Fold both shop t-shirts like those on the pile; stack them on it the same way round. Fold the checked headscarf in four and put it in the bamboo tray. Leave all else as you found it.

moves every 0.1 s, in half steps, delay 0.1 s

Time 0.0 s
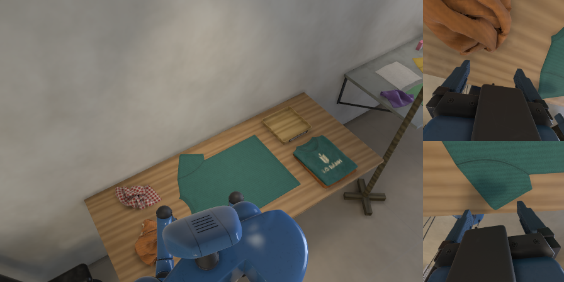C550 R521950482500600500578500563094e524916406 L433946462500600500578500563094e438904384

hold
B500499500
B500495499
B499491499
B499486498
B499482498
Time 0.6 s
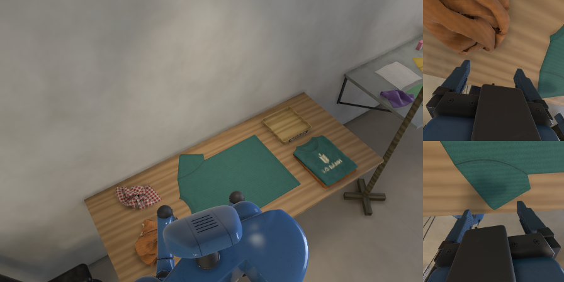C550 R523949483500600500578500563094e525916408 L434946463500600500578500563094e439904385

B498477497
L502500502 B498473497
B498469496
B498466496
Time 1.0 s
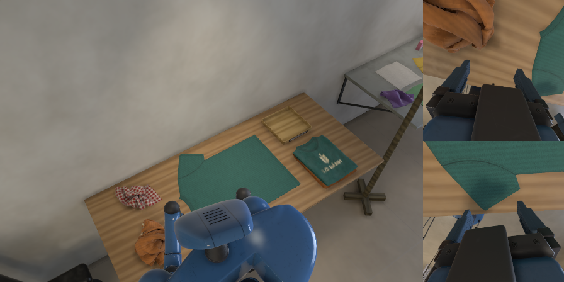C550 R532949489500600500578500562094e534916413 L444946470500600500578500562094e448904391

B497463495
B497459495
B497456494
B496454494
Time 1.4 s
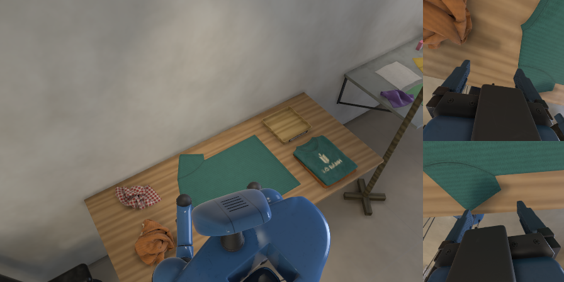C550 R548949498500600500579500561094e548916422 L459946480500600500579500561094e461904402

B496451494
B496449494
B496447493
B496446493
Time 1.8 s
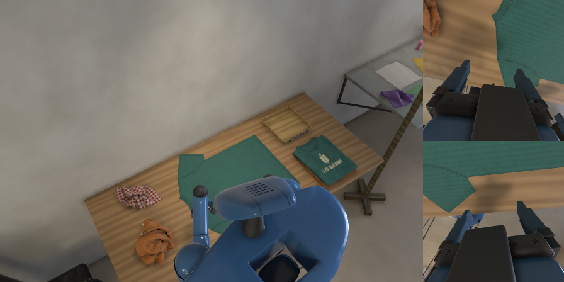C550 R568950509500600500580500560094e567916433 L479946493500600500580500560094e480904414

B496445493
B496445493
B496445493
B496445493
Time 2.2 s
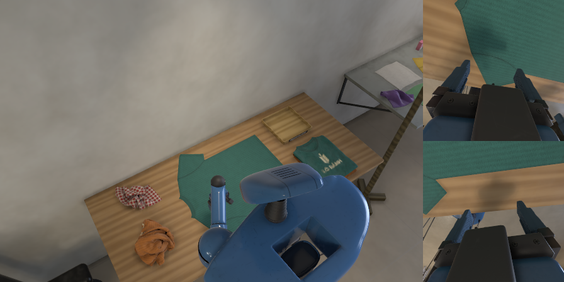C550 R592950521500600500582500558094e589916445 L502946507500600500582500558094e501904428

B496445493
B496446493
B496448493
B496450494
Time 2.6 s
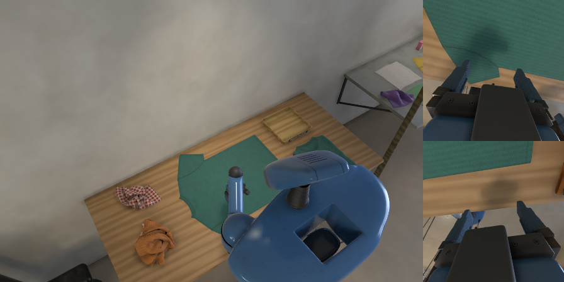C550 R615950533500600500583500556094e611916457 L525946520500600500583500556094e523904442

B497451494
B497453494
B497456494
B497460495
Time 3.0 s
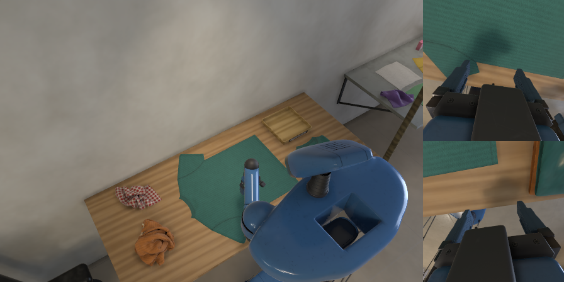C550 R636950543500600500584500554094e630916467 L546946532500600500584500555094e542904454

B497463496
B497466496
B498470496
B499474496
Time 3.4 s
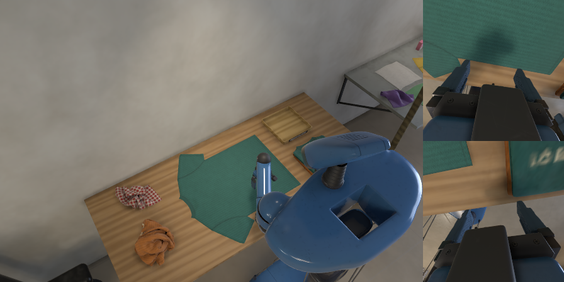C550 R653950550500600500585500553094e646916475 L563946541500600500585500553094e558904463

B499478497
B499483498
R498498498 B499487499
B499491499
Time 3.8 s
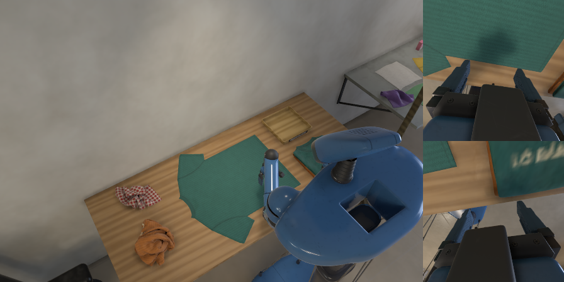C550 R663950555500600500585500552094e655916479 L573946547500600500585500553094e567904468

hold
hold
hold
hold
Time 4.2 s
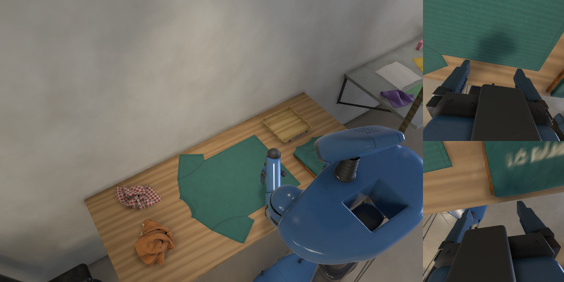C550 R665950556500600500585500552094e657916480 L575946547500600500585500552094e569904469

hold
hold
R496500500500496500500 L497500492500504500500
R490498501500490500497 L490500483500510500497
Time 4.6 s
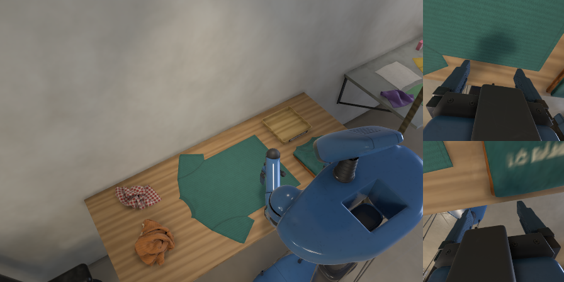C550 R665950556500600500585500552094e657916480 L575946547500600500585500552094e569904469

R488498503500488500500 L488500479500512500500
R486498503500486500500 L488500479500514500496
R486498503500486500500 L486498477500514500500
R486498503500486500497 L486500475500514500500
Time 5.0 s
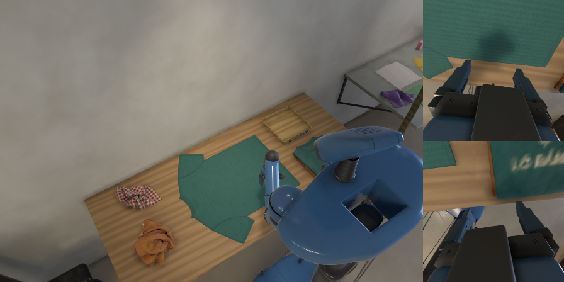C550 R662949556500600500579500561091e657916481 L572946543500600500590500543090e567906464

R486500503500484500500 L485500473500516500500
R484500504500482500497 L483500469500518500495
R480498506500480500500 L481500468500520500500
R478498506500478500497 L481500466498522500497
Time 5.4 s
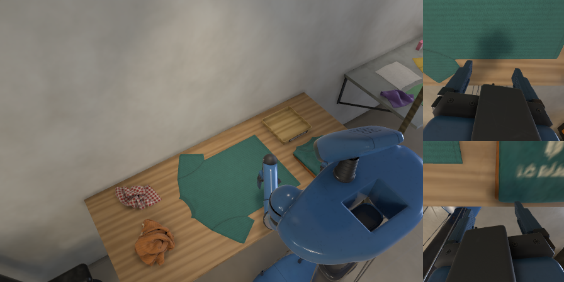C550 R659949557500600500571500570085e657916482 L568946536500600500595500531085e566909458

R476498506500476502500 L478500462498524500500
R476498506500474502497 L476500458500526500497
R475498506500472500500 L476502456500528500500
R473498507502470500497 L473502452500530502497
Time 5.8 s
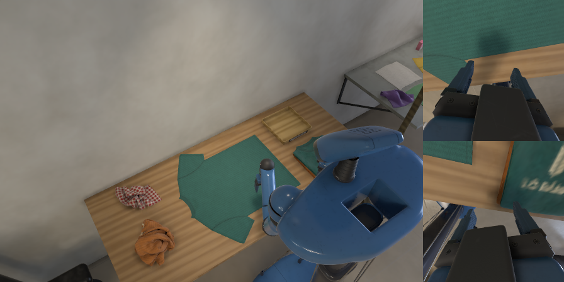C550 R654949558500600500558500581079e657916483 L564946529500600500599500515079e565911453

R471498507502468500500 L471502451500532502500
R471498507500468500496 L472504455500530500496
R471498509500468500500 L483502471500518500500
R471500509500470500500
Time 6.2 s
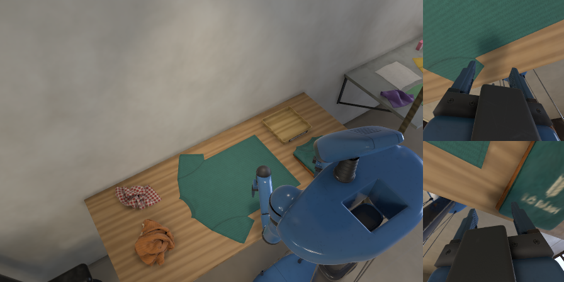C550 R648949560500600500537499593072e657916485 L558947519500600501600500492072e564914443

R482500506500482500500 L500500500
R494500503500494502500
hold
R502498498500500500500
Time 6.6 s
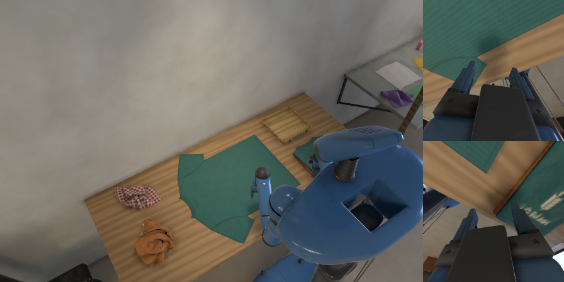C550 R644949561500600501523500597072e656916486 L557947518500600500599500489072e564914442

hold
R500500500 L500500500
R500510500e500508500 L500508500e500510500
R500524500e500524500 L500524500e500524500
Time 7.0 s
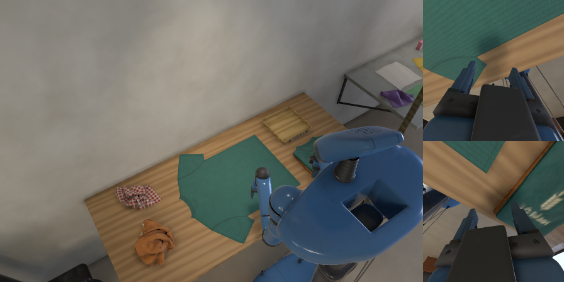C550 R644949561500600501523499597072e656916486 L557947518500600500599500490072e564915442

R500538500e500536500 L500538500e500538498
R500548500e500542498 L500548500e500542498
R500550500e500542496 L500550500e500542496
R500544498e500540498 L500546500e500540498
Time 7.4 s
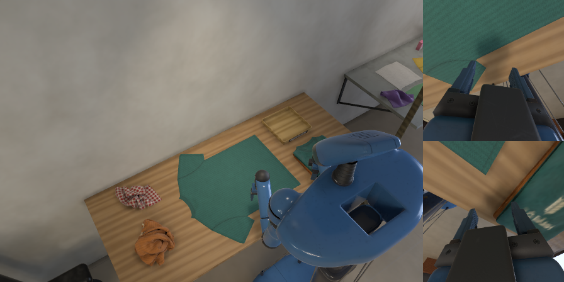C550 R644958561500600500523500597072e656925486 L557956518500600500599500490072e564923441

R500536500e500540500 L500538500e500540500
R500538500e500540502 L500536500e500540500
R500538500e500540500 L500538500e500540500
R500534500e500540502 L500534500e500540500
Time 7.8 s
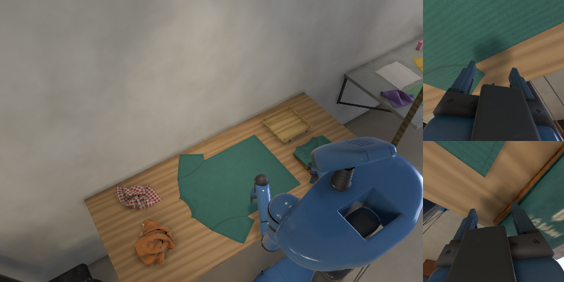C550 R644966561500600501523499597072e656932486 L557964518500600500599500490072e564930441

R500522500e498534504 L500522500e500534502
hold
hold
hold
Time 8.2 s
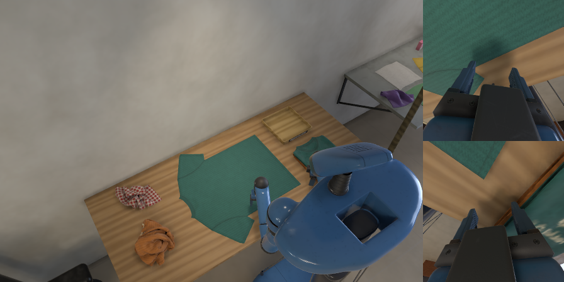C550 R644971561500600500523500597072e656938486 L557969518500600500599500490072e564937442

hold
hold
R494502501500496500500 L495502490500506500500
R490504501500490500497 L490504481500512500497
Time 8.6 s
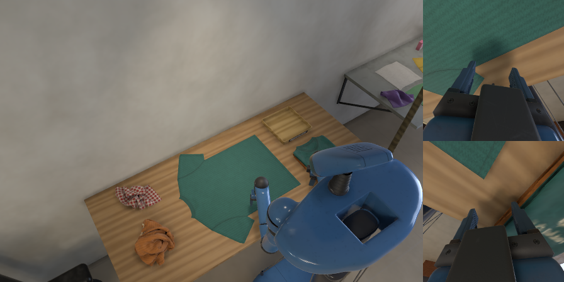C550 R644971561500600501523500597072e656938486 L557969518500600501599500490072e564936442

R486504501500488500500 L486506475500514500500
R484504504500486500500 L483506473500516500500
R482506504500482500500 L479508468500520500500
R480506504500480500495 L476508464500522500495
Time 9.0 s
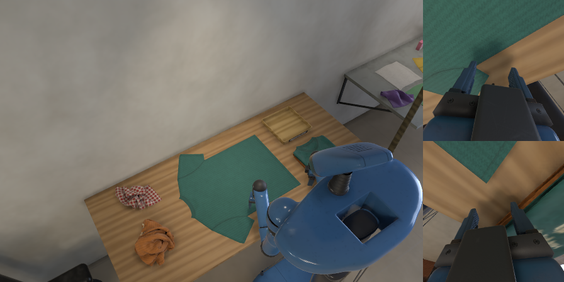C550 R641972562500600500515500599069e656938487 L554971513500600501598500479069e564937437

R476508504500478500500 L474510456500526500500
R475508506500474500497 L471510453500530500497
R473510507500472500500 L467512447500532500500
R470510505500472502497 L465514445498534502497
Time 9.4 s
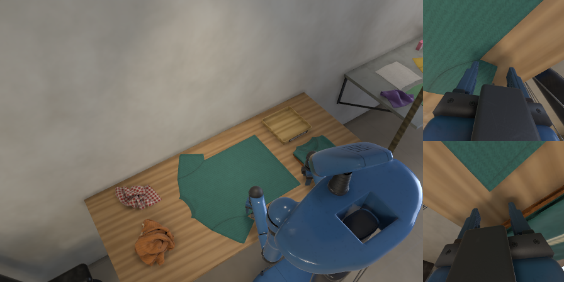C550 R636974563500600500497500600061e655938488 L549973504501600501592500460061e564938428

R468510505500470502500 L465514445498534502500
R469510507500470500497 L467512445500534500497
R471510507500472500500 L467512447500534500500
R472510505500474500500 L469512451500532502500
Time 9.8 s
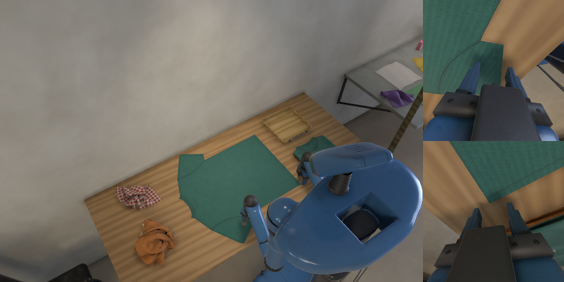C550 R628977564500600500472500596055e653937491 L540976490501600501576500435055e568938417

R476508504500476500500 L473512454498528502500
R478506504500480500496 L476510460498524500496
R482506504500482500500 L479508468500520500500
R484506504500484500500 L481506472500518502500
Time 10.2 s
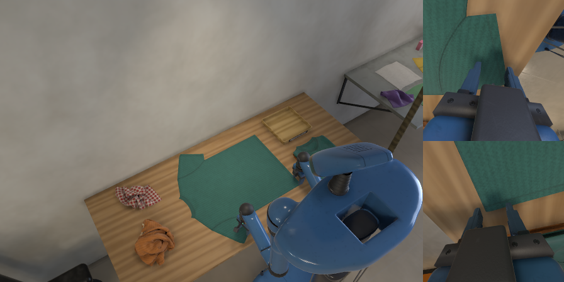C550 R624978565500600500458500591051e652937493 L535978481501600500563500422051e571937413

R486504503500488500500 L486504475500514502500
R490504503500490500500 L488504479500512500500
R494502501
L498500496
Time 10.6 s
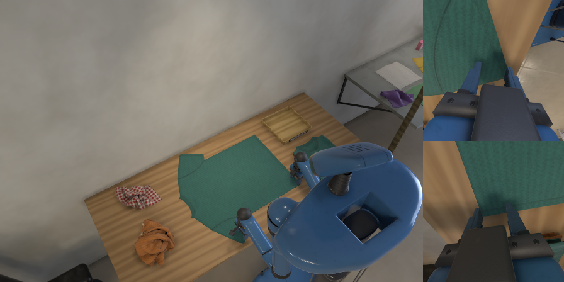C550 R621979566500600500448500586051e651937494 L531979476500600500553500415051e574937410

hold
L500500500
hold
R502504500 L498504498
R502508502 L498508496
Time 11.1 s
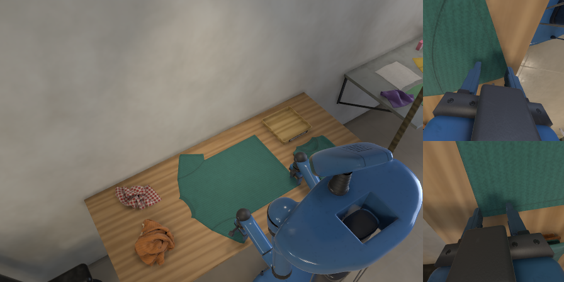C550 R620980566500600500448500586051e651937494 L531980475500600500552500415051e574937410

R500514502 L496514496
R500516502 L495516494
R500514502 L495514494
R500510502 L498510496
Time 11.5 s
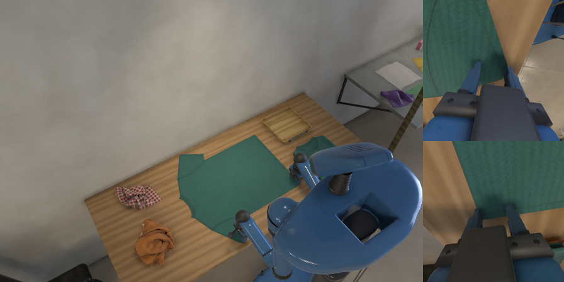C550 R620983566500600500448500586051e651937494 L530983474500600500553500415051e575937410

hold
R502502500500500500497 L500502500500500500497
hold
R500500500
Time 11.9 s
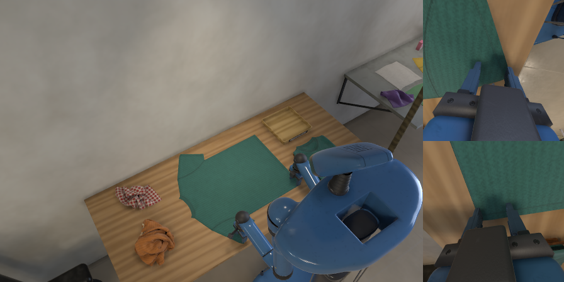C550 R621984567500600500448500586051e651937494 L530984474500600500553500415049e575936409

R500500500500500500509
hold
hold
R500502500 L500502500
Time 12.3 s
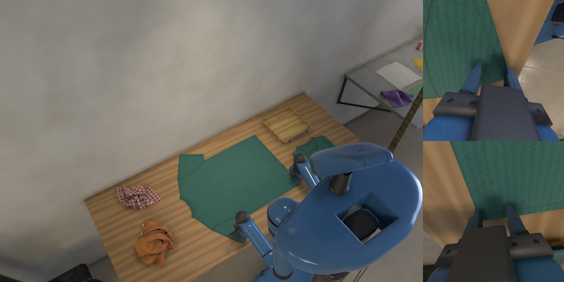C550 R621984567500600500448500586050e651937494 L530984474500600500553500415048e575936409

R500504500 L500504500500500500503
R500504500 L500506500
R500506500
L500506500
L500508500498500500503
